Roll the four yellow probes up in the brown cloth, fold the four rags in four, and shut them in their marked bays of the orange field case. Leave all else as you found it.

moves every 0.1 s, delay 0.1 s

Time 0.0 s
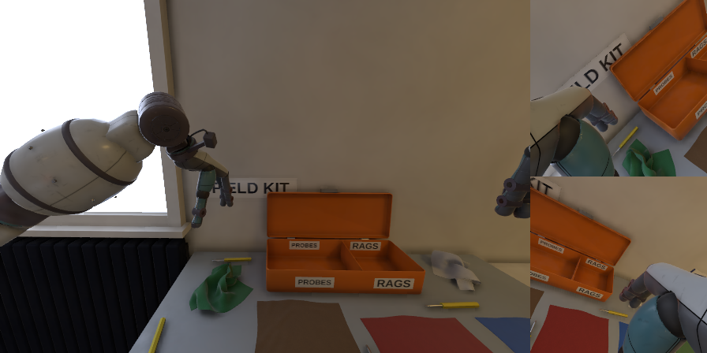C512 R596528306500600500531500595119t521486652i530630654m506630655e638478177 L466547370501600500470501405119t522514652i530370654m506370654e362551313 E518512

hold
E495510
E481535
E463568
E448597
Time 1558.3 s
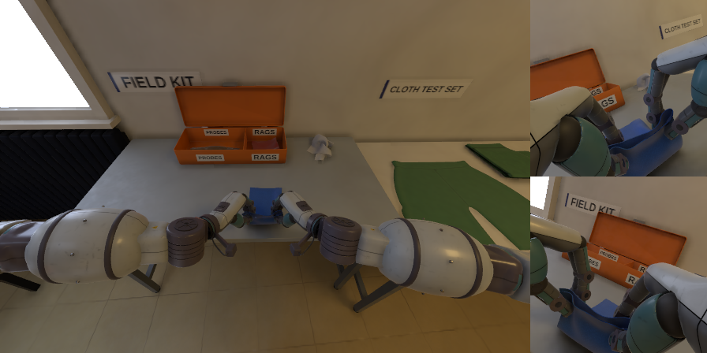C545 R509637341463589527478464591000t522551651i529570654m505571654e647590268 L486638341537589528480536409000t522450652i529432653m506436654e350573278 E500545

R501495516488500500500e497480521 L500495516488500500500
R501496517488500499500 L500496516488500500500
R501495517488500499500 L500496517488500501500
R501495517488500500500 L500496517488500501500
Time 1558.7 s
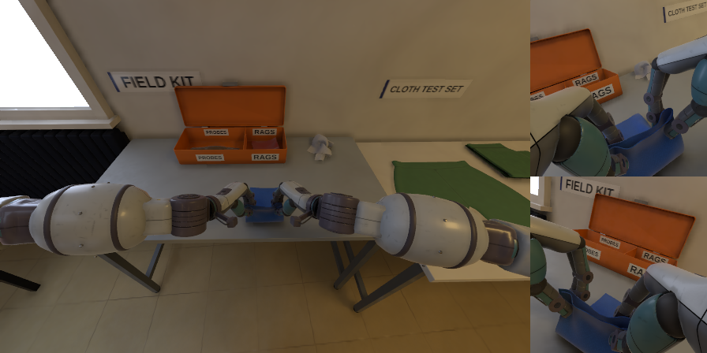C545 R509635347463592511478479595000t522551651i529570654m505571654e645583277 L486636347537592512480521404000t522450652i529432653m506436654e351566284 E500545

R501497517488500500500 L501496516488501500500e508478516
R501498517488500500500 L500499516488500500500e508477516
R501499516488500500500 L500500517488500500500
R501501516488500500500 L500501516487500500500
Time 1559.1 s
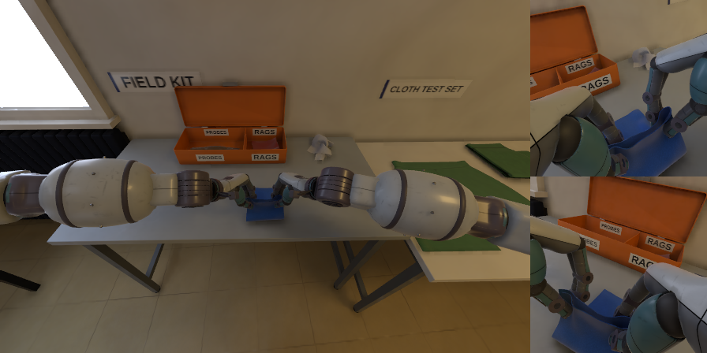C545 R510634353463593495478496597000t522551651i529570654m505571654e643577284 L486635353537593496480504402000t522450652i529432653m506436654e355558291 E500545

R501502517488500499500 L500501516488500500500
R501502517489501499500 L500502517488500500500
R501502517489501500500m501492497 L500503517488500500500
R501503517488500500500 L500503517488500500500
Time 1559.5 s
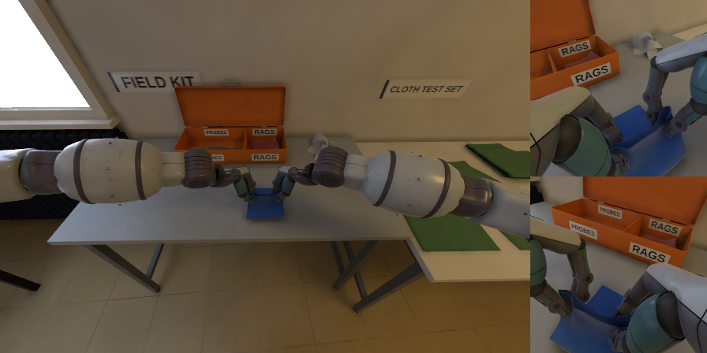C545 R510635360464591478478515596000t522551651i529570654m506571654e638574291 L486636360537590478480485403000t522450652i529432653m506436654e361551299 E500545

R501503517488500500500 L500503516488500501500
R501504516488500500500 L500503516488500501500e516492516
R501504516489500500500 L500504516488500500500e516495515
R502504516489500499500 L501505515488500500500
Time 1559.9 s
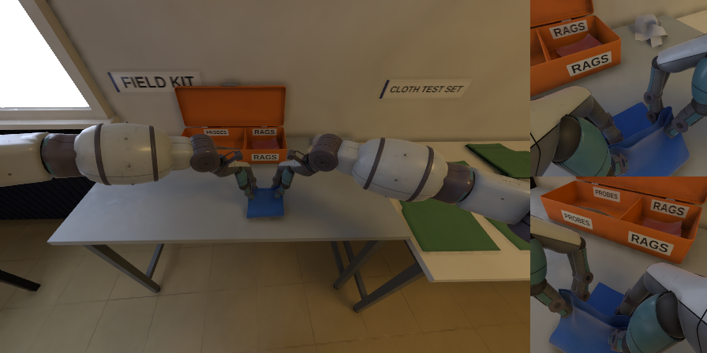C545 R510636365463586464478529593000t522551651i529570654m506570654e634573296 L486637365537586465480471407000t522450652i529432653m506436654e365548303 E500545

R501506515489500499500 L500505515489500500500
R501507515488500500500 L500506514489500500500
R501508515488501500500e483500515 L500508514488500500500
R501508515488501499500 L501509514488500500500
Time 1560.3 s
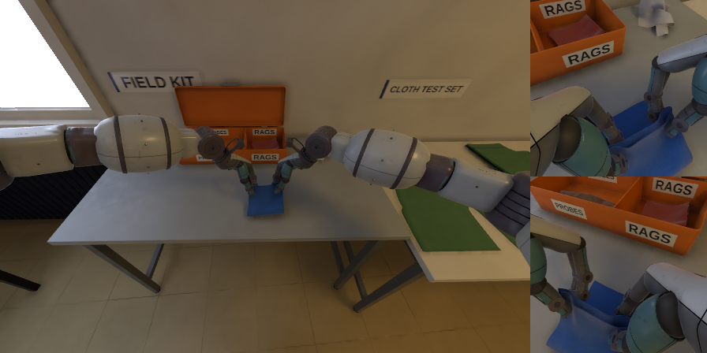C545 R510638370464579450477544587000t523551651i529570654m506570654e627574302 L487639371537579451480456413000t522450652i529432653m506436654e371550309 E500545

R501509515489500499500 L500509515488500500500
R501510514489500500500 L500510515489500500500
R501511514490500500500 L500511514490500500500
R501510512492500499500 L500510512492500500500
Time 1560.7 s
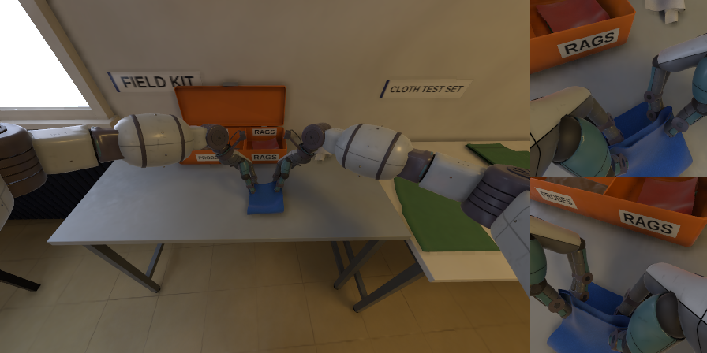C545 R511641375464570438478558578000t523551651i529570654m506570654e619575308 L487642376537569438479441422000t522450652i529432653m506436654e379555314 E500545

R500509509494500499500 L500508509494500500500
R501506506496500500500 L501505506496500500500e512503507
R501503503498500500500 L500502504498500500500
L500501501
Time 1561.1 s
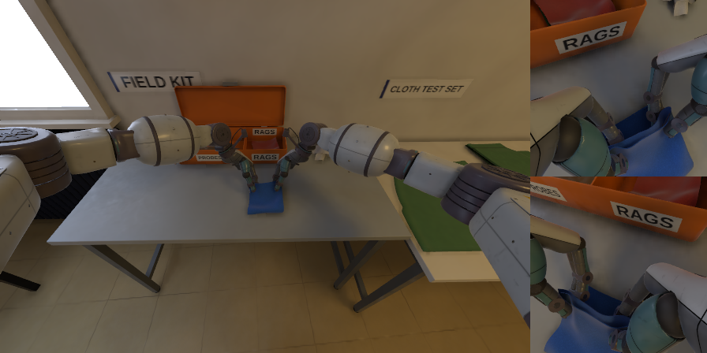C545 R511644379464563431478566572000t523551651i529570654m506570654e613577311 L487645380537563432479434428000t522450652i529432653m506436654e386559317 E500545

hold
hold
hold
R500500501
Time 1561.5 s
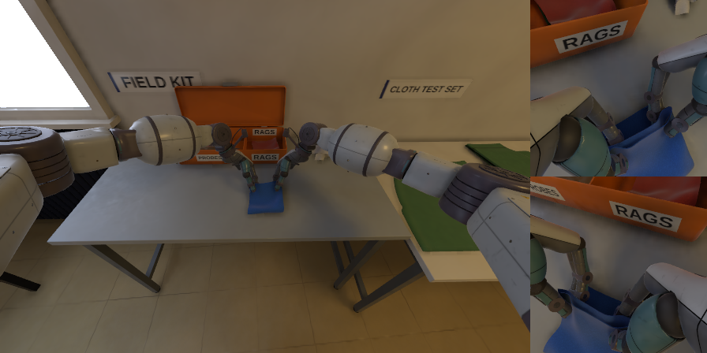C545 R511644379464563431478566572000t523551651i529570654m506570654e613577312 L487645380537563432479434428000t522450652i529432653m506436654e386559318 E500545

R500500502
R499500502 L499500501
hold
R499500501
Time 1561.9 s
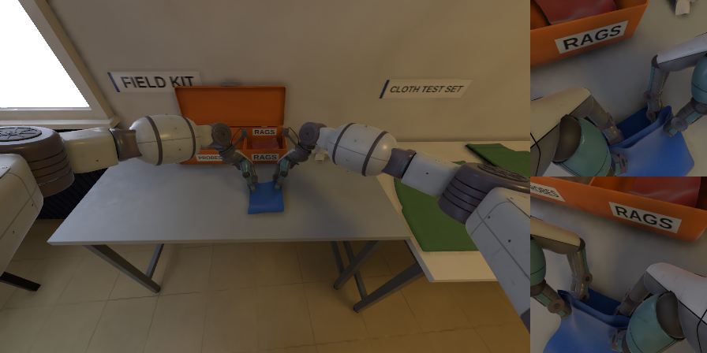C545 R510644380464563431478566572000t523551651i529570654m506570654e612577312 L487645380537563432479434428000t522450652i529432653m506436654e386559317 E500545

L499500500
R499500502
hold
hold
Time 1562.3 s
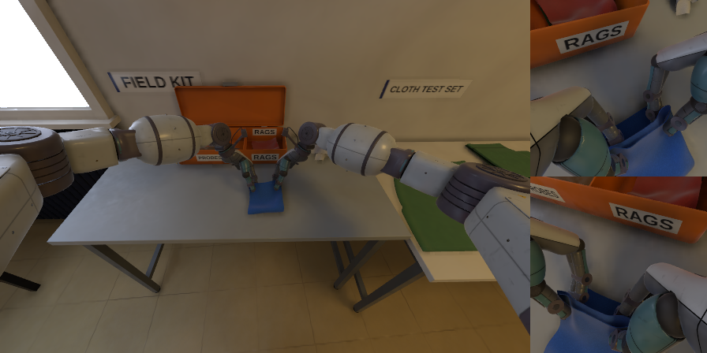C545 R510644380464563431478566572000t523551651i529570654m506570654e612577312 L487645380537563432479434428000t522450652i529432653m506436654e386559317 E500545

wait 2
R500499500t501512496i500490497m500495498 L500499500t501486495i500508497m500504498
Rt499502500i501497499m500498499 Lt500497499i500502500m499497500
Rt499495501i501501500m500501500 Lt499504501i500497501m499493500
Rt499494501 Lt499506501i500497501m500493500
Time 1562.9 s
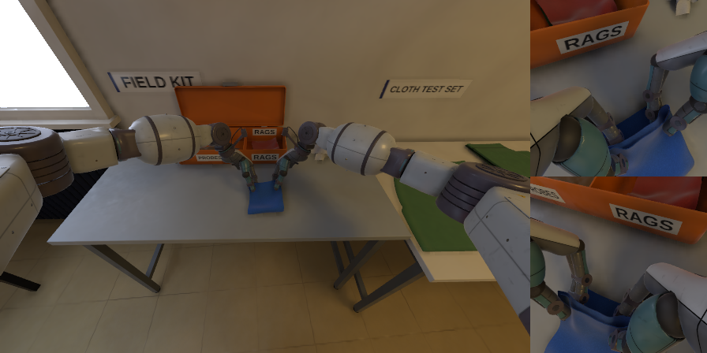C545 R510644380464563431478566572000t522550652i530570654m506570654e611577312 L487645380537563432479434428000t522450652i530431654m506434654e386559317 E500545

Rt499494501i500501500m500502500 Lm500495501
Rt499495501i500502501m500502500 Lt500504501m500497501
Rt500496500i500504500m500504500 L500499500t500504500i500497500m500496500
R500499500i500503500m500503500 Lm500497500
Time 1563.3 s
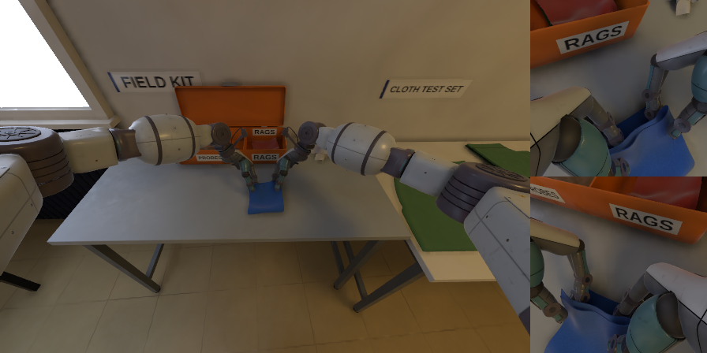C545 R510644380464563431478566572009t521543653i530572655m506572654e611577312 L487645380537563432479434428008t521457653i530428655m506428655e386559317 E500545

hold
Rt500498500i500502500m500502500 Li500498500m500499500
Rt500497500i500504500m500503500 Lt500503500i500496500m500497500
Ri500503500 L500499500m500497500
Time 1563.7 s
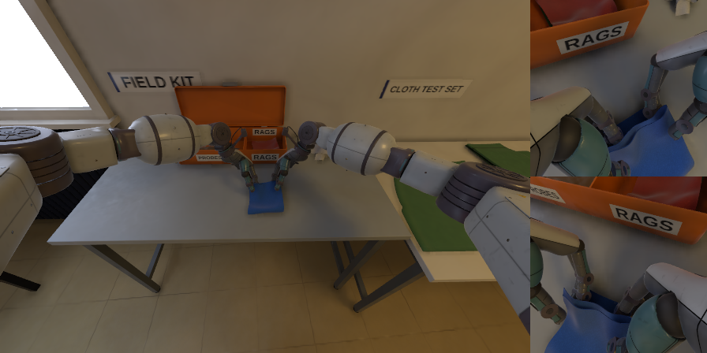C545 R510644381464563431478566572014t521541653i530575654m506576654e611577312 L487645380537563432479434428014t521459653i530425654m506425654e386558317 E500545

R500499500
Rt500498500i500502500m500502500 Lt501502500i500499500m500498500
Rt500496500i500503500m500504500 Lt501504500i500497500m500496500
Ri500503500
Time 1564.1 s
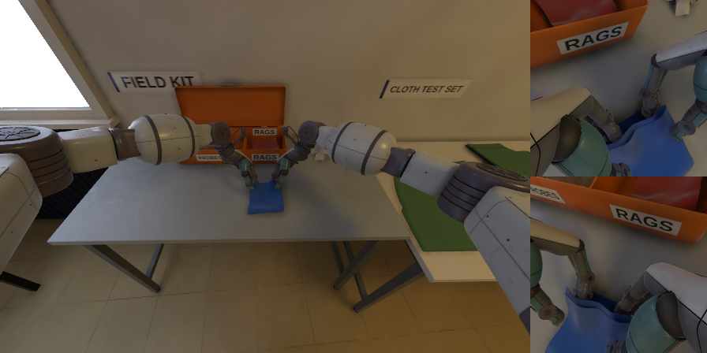C545 R510644381464563431478566572020t521538653i530579654m506579654e611577312 L487645380537563432479434428020t521462653i530422654m506421654e386558317 E500545

Rm500502500
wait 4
R500499502 L500499502
R501499504 L500499504i500499500
R501498506 L499498507
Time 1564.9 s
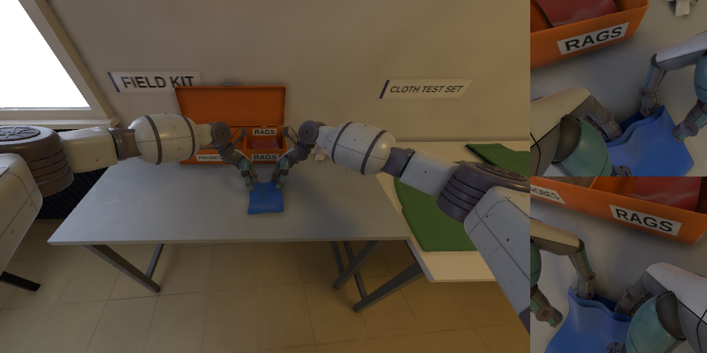C545 R510643381464563431478566572026t521535653i530581654m506581654e611577312 L487645381537563432479434428026t521465653i530419655m506419655e386558317 E500545

R501498508t500499500i500501500m500501500 L499498508
R501497511 L499497510
R501497512 L499497512t500501500m500499500
R501496512 L498496513
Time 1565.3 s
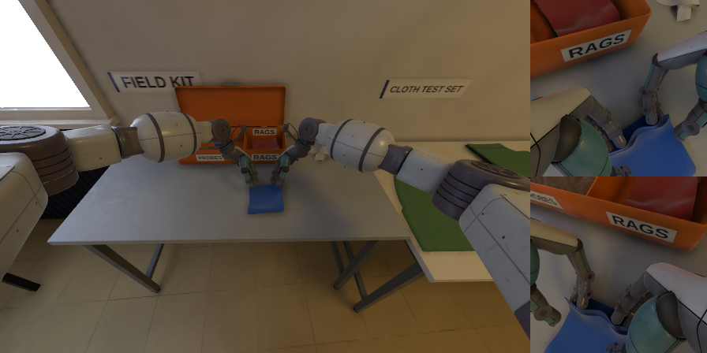C545 R511642385464563431478566572027t521534653i530582654m506582654e609576314 L486643384537563432479434428027t522465653i530418655m506418655e388559318 E500545

R502495513 L498495513
R502494513e493493506 L498494512
R502495512t500499500i500501500 L499494512i500499500
R502494512 L499494512
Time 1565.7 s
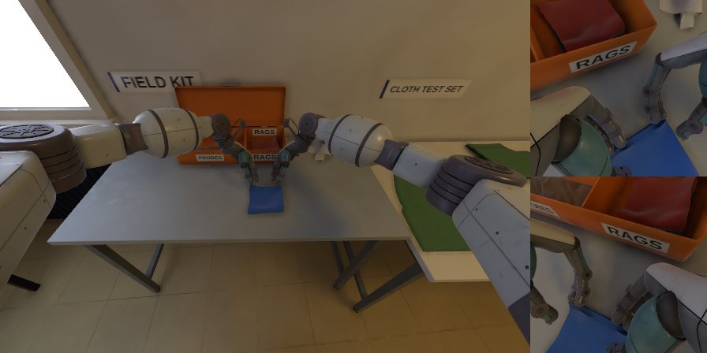C545 R511640390464563431478566572027t521534653i530582654m506582654e606575316 L485641389537563431479434428028t521466653i530418655m506418655e391559320 E500545

R501494512 L498494512e508495505
R501493512 L498494512
R502493511m500501500 L498493512t500501500m500499500
R503494510 L498494510
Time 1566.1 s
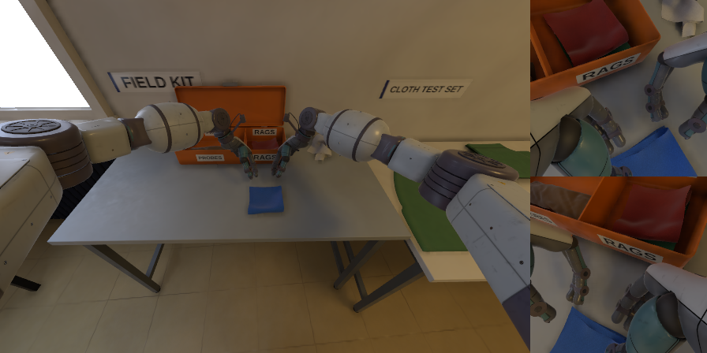C545 R512638395464563431478566572029t521533653i530583654m506582654e603573318 L485639395537563432479434428028t521466653i530417655m506418655e394557322 E500545

R502495509 L499494508
R500496506 L499496506
R500498504 L499498504
hold
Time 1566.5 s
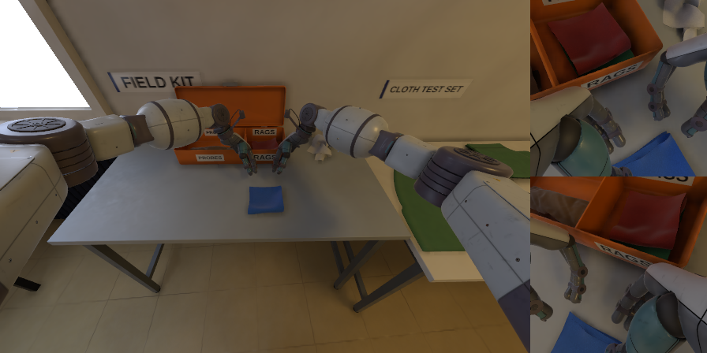C545 R512636398464563431478566572029t521533653i530583654m506583654e601572320 L484637398537563432479434428029t521467653i530417655m506417655e396557323 E500545

R501499501
hold
hold
R499500499501499499500t501499500i500501500 L498498498502500500500t500501500i500499500
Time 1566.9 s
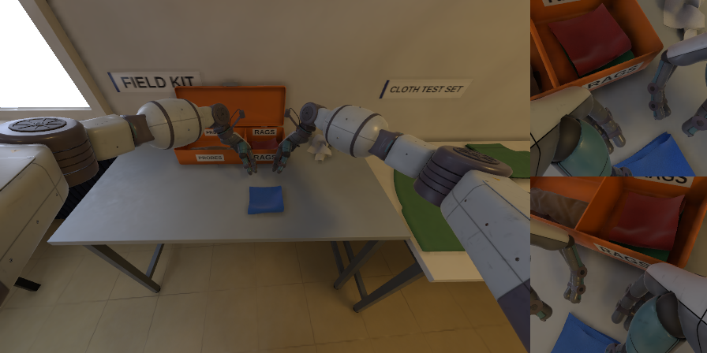C545 R513636398464563431478566572029t521533653i530583654m506583654e600572320 L484637398537563432479434428030t521467653i530417655m506417655e396557323 E500545

R499499497502499499500t501498500m500501500 L495495495505500500500i500498500m500499500
R498498494503498498500 L491491490509500500500
R498497491504497498500t500498500i500502500m500502500 L488489486512500501500t500502500i500498500m500498500
R496496488505496498500 L486485482516500500500e458480478
